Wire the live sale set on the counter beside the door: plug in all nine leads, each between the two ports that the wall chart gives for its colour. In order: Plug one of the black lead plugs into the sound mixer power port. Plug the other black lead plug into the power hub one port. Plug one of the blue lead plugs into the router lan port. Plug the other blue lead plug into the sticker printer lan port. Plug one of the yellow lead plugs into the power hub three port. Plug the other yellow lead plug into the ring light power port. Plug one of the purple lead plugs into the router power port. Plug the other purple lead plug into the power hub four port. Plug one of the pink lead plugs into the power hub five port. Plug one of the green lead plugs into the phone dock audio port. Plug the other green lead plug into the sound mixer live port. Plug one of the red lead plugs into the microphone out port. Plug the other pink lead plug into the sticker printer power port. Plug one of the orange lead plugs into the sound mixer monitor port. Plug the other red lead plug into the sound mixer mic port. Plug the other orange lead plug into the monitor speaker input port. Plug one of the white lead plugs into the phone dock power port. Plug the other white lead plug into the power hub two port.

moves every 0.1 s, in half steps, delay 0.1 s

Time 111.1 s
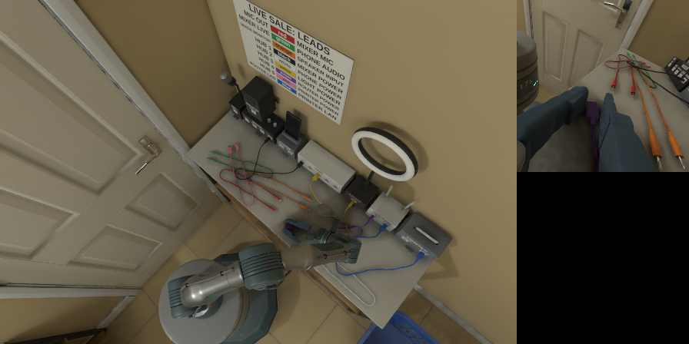C567 R487794314418535546546491588018e473707266

hold
hold
hold
R501494504
R501480504
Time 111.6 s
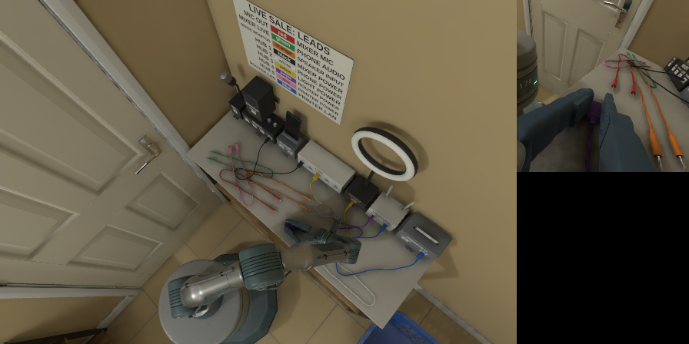C567 R487794314419535546546491588015e473707266

R499454502503500495500
R496434499501500494500
R495434497500500498500
R498446498499500504500
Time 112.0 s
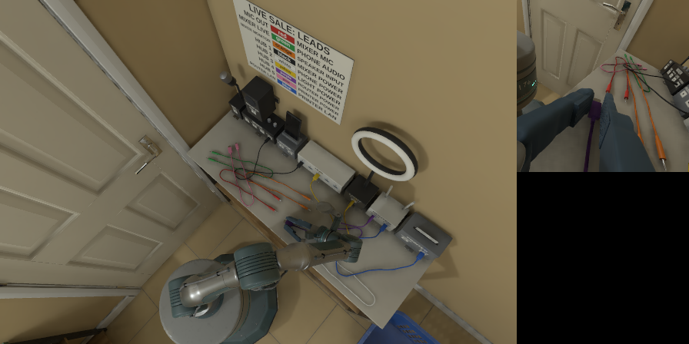C567 R488787315420537547546488588015e469702265

R500470498
hold
R496496499
hold
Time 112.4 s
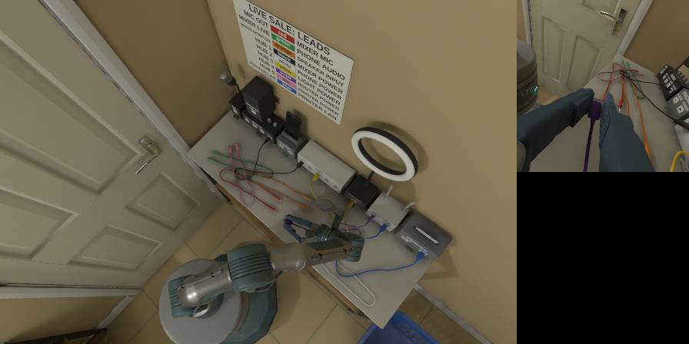C567 R488780314419536546546490588015e466700264

hold
R498498500
B501504500
B505516500
B510531500
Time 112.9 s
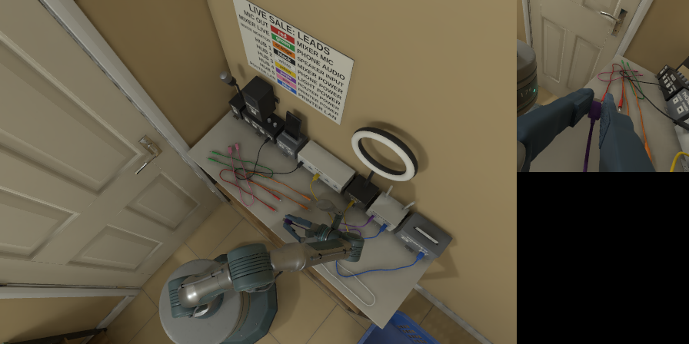C567 R487780314419536547546490588015e466700264

B513541500
B512541500
B509532500
B505516500
